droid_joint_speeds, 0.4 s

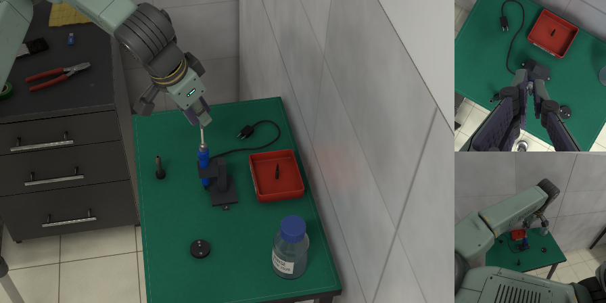R joints -80 104 69 132 88 95 94, 624 115 231, 31 21 -93, 55 -83 0, 6. Torso joints 510. Camera 619 -687 1020, 4 67 -74, 100 -8 -2

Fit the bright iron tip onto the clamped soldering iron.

[0.00, -0.03, 0.08, 0.04, 0.07, -0.04, -0.03, 0.79, 0.000]
